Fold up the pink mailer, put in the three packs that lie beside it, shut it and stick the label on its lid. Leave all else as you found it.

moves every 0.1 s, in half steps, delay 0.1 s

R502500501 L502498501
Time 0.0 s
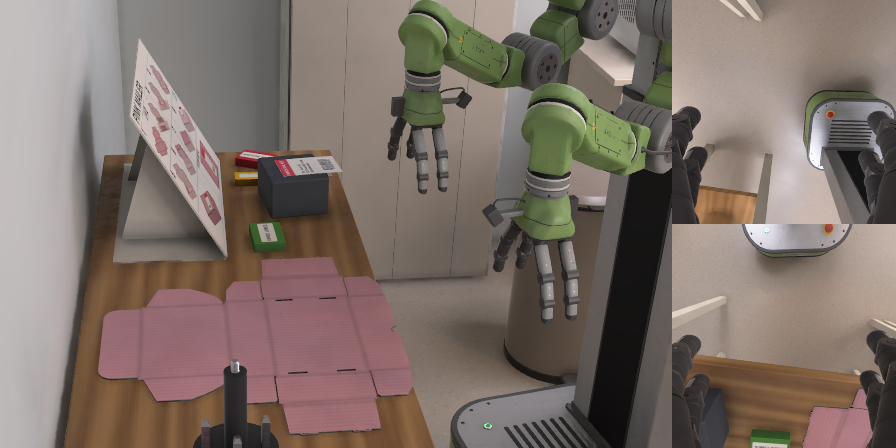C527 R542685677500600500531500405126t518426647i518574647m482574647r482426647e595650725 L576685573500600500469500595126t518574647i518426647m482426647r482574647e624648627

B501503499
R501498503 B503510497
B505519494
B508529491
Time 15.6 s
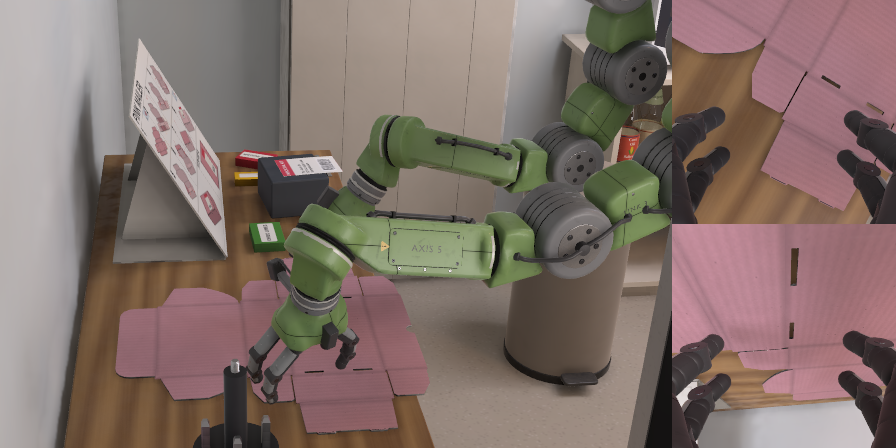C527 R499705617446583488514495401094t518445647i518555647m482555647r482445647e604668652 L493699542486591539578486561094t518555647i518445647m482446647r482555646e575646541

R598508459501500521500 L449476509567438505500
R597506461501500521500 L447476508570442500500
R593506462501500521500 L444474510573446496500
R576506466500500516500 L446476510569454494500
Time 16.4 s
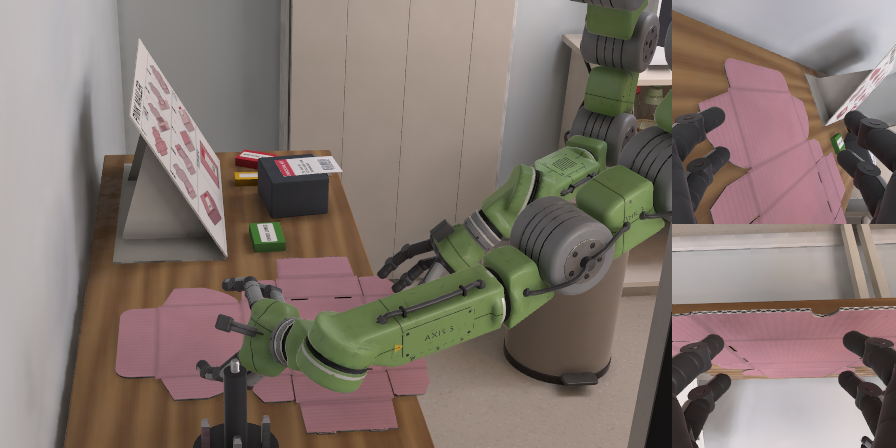C527 R531708602426567490513500401094t518445647i518555647m482555647r482445647e620666673 L470689546444536574524421556094t518555647i518445647m482446647r482555646e573646532

R502516500
R502516500
R502518500 L501500502
R501516502502500500500
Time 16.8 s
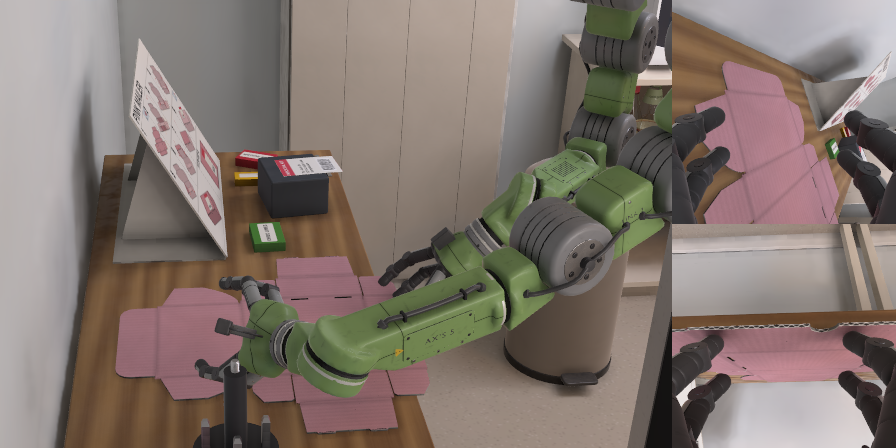C527 R532711602426567490513499401094t518445647i518554647m482555647r482445647e620666673 L470688546443534575524420555094t518555647i518445647m482446647r482555646e573647532

Re501516502
Ri500501500
hold
hold
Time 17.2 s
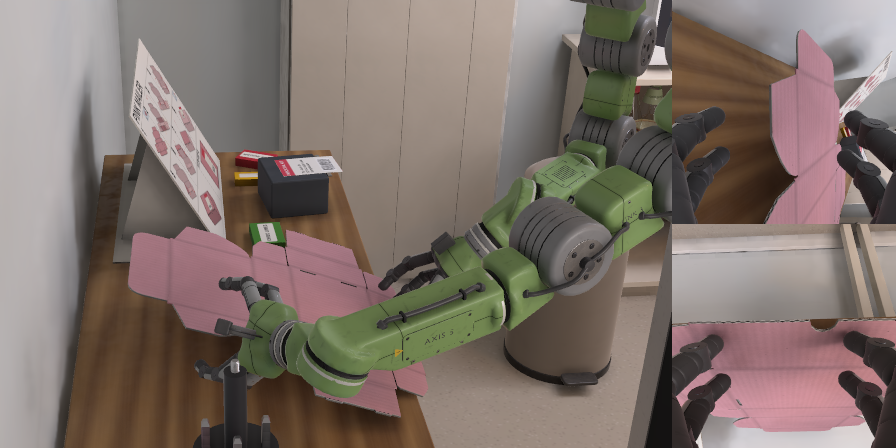C527 R532712602426567490513499401094t518445647i518555646m482555647r482445647e620667673 L470689546443534575524420555094t518555647i518445647m482446647r482555646e573647532

hold
hold
L503498503
hold
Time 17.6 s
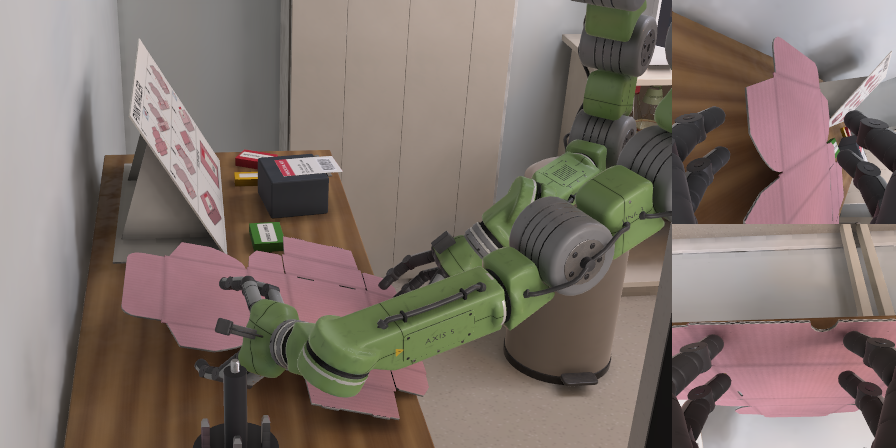C527 R532712602426567490513499401094t518445647i518555646m482555647r482445647e620667673 L470688546443534575524420555094t518555647i518445647m482446647r482555646e573647532

Ri500501501
Rt501501499
hold
Rt500505500i500496500m500496500r500504500 L494500509498502501500
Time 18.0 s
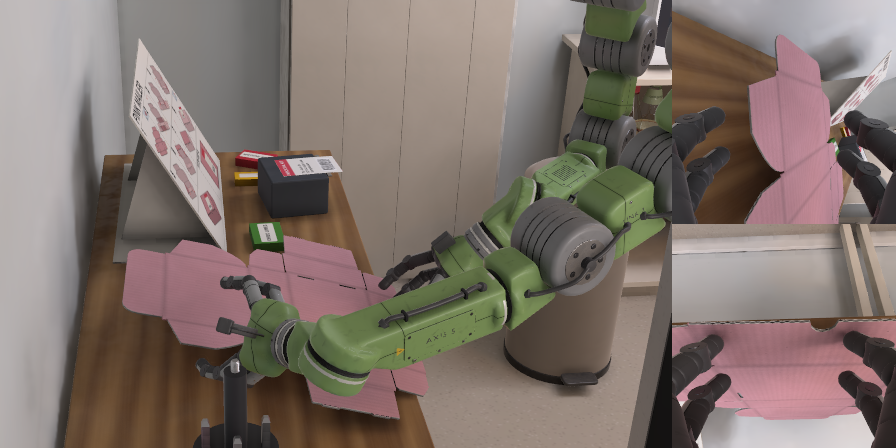C527 R532712602426567490513499401094t518445647i518555647m482555647r482445647e620667673 L470688546443534575524420555094t518555647i518445647m482446647r482555646e573647532

Ri500491500m500495500r500505500 L479506530497506503500
Ri500491500 L464512547497508503500
Rt500503500i500495500m500495500r500505500 L459518552
Rt500503500i500495500m500495500r500505500 L466514548
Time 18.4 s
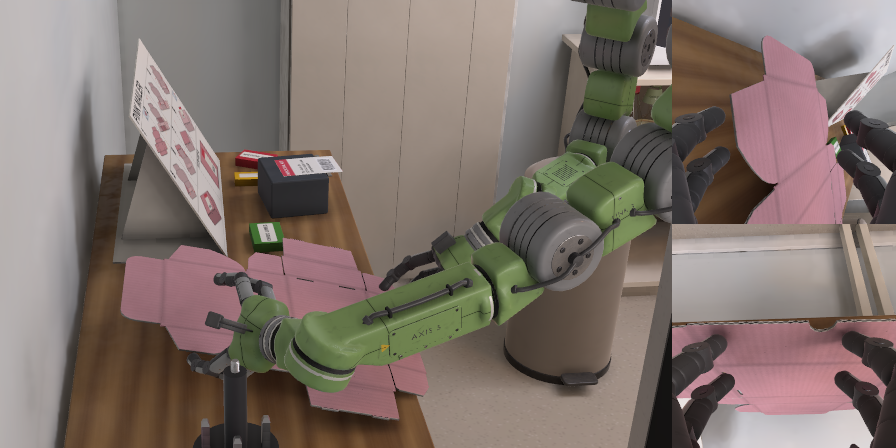C527 R532712602426567490513499401090t518448647i518554646m482551647r482449647e620667673 L466690552445534576528421555094t518555647i518445647m482446647r482555646e568645533

Rt500503500i500494500m500495500r500505500 L480498532
R501498504t500504500 L492486517
R499480504t500504500 L499488506
R489464502501500504500t500504500i500493501
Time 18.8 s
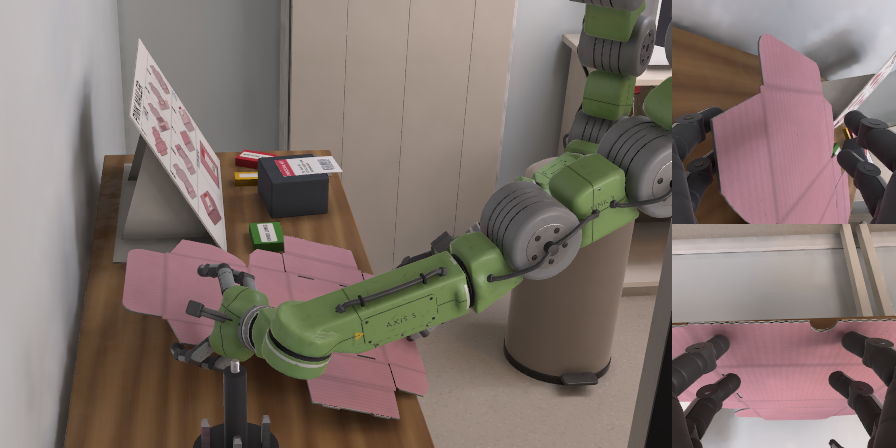C527 R532712602426567490513499401086t518450646i518553646m482546647r482454647e620667673 L461691559445534576528421555094t518555647i518445647m482446647r482555646e564643535

R468458497499500514500t500500501m500497500r500503500
R445462491496502526500t500511500i500481499m500481498r500519498
R422470490495502538500t500501500i500499500m500501500r500499500 Li500500499
R416480489494502542500m500504500r500496500
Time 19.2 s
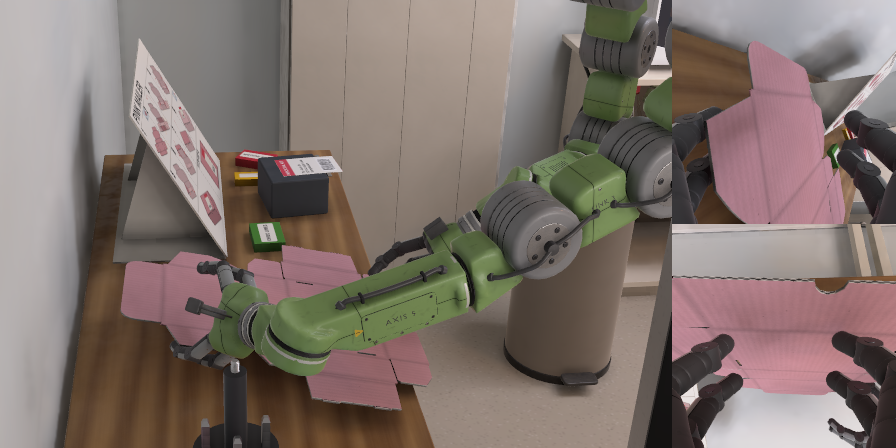C527 R525704601420560490513500401073t518454647i518544647m482541646r482459646e620668670 L460690559445534576528421555094t518555647i518445647m482446647r482555646e564643535

R432498492496502534500
R458514494499500522500i500504500 L506496501
R482526498499500512500 L514492501500502502500
R498530501 L520490503497504503500
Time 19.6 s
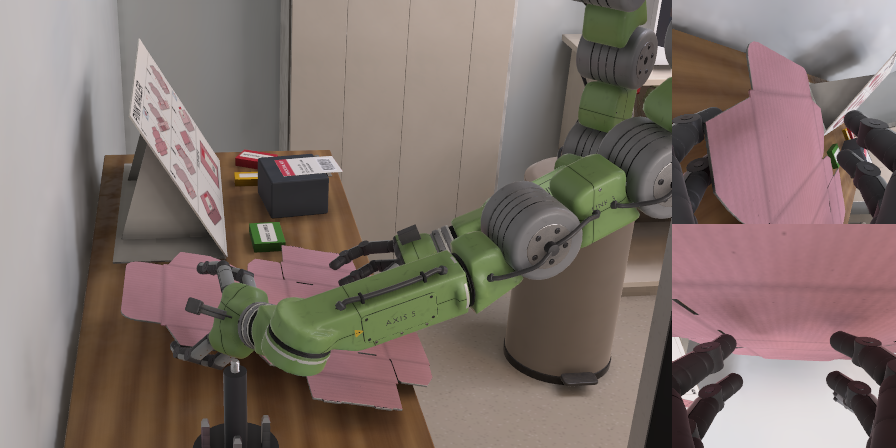C527 R510703599409539489512501401074t518455647i518545647m482544647r482455647e617671664 L460690559445534576528421555094t518555647i518445646m482446647r482555646e564643536

R504530501 L520490503497504503500
R504532501 L520490503499504504500i500501501
R501534502 L520490503500506502500
R503532503 L516490502498504501500
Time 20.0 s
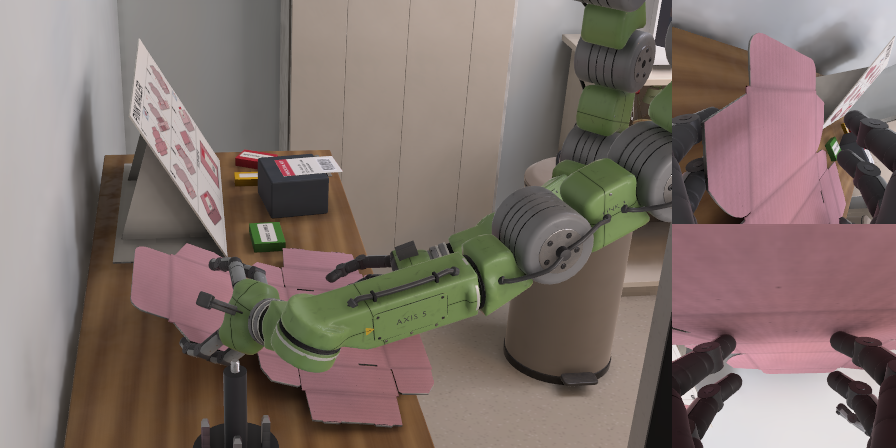C527 R509709599408537489511500401074t518455647i518544647m482545646r482455646e616672664 L465688559446534577531423556095t518555647i518444646m482444647r482555646e568645536

R503524503
Ri500502500 L503496503i500502500
Rt501501500i500503500 Lm500503500
Li500502500
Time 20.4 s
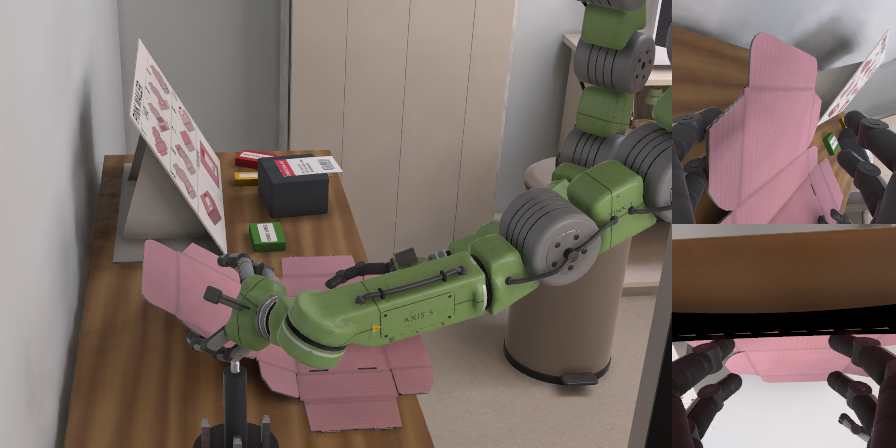C527 R509711599407536489511499401074t518454647i518543646m482545646r482455646e616672663 L467687560447535578533424556095t518555647i518444647m482443647r482555646e570646537

Rt501502500i500504500 L508494502499504504500m500504500
Ri500504501 L529480507493516511500m500504500
Rt502502500 L554466515487528520500
Ri500505501 L579458520483540527500m500505500
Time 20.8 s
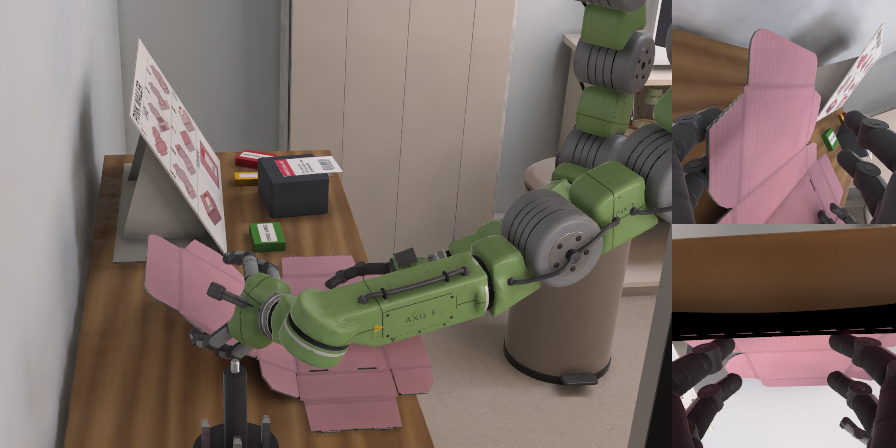C527 R509711599407536489511499401074t518454646i518544646m482545646r482455646e616672663 L469685560450534580538426556094t518555647i518445647m482443646r482555646e571646537

L595460522482548533500i500499500
Rt502503500 L602472522484552535500i500499500m500507501
Ri500506501 L604488520486552534500
Rt502503501 L607506517490550533500m500508501
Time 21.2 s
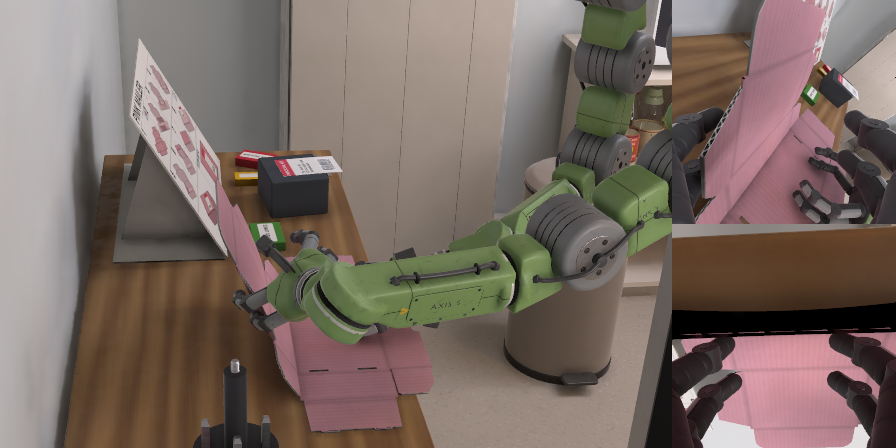C527 R509710599407536489512499401074t518454646i518544646m482545646r482455646e616672663 L489678564468536588570446547094t518555647i518445647m482442646r482555646e579649538

L608520513494544527500
Ri500506501 L607532508498538518500m500507501
L595538506500530510500m500506502
Ri500506500 L575542505501522504500
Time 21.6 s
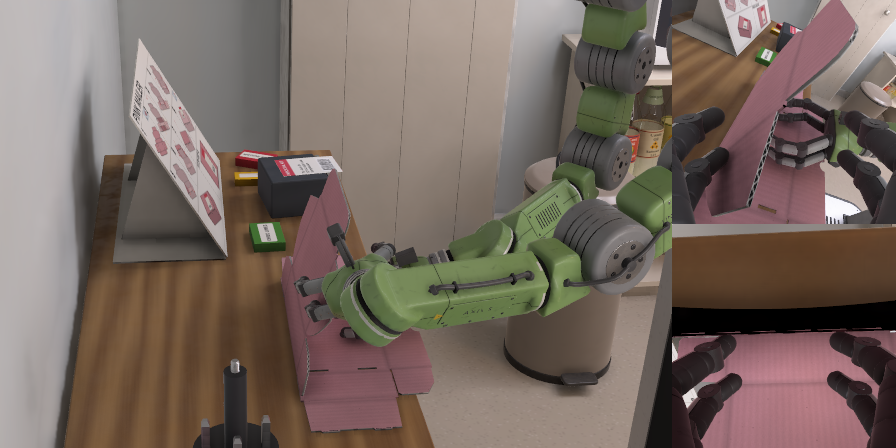C527 R509710599407536489511500401073t518455647i518544647m482545646r482455646e616672663 L512681567489538592591466525094t518555647i518445647m482446646r482555646e589651541

Ri500507500 L551538504501514502500
Rt502502499 L524522502m500504501
L500502500500502498500m500503500
Ri500507500 L475482500501496494500
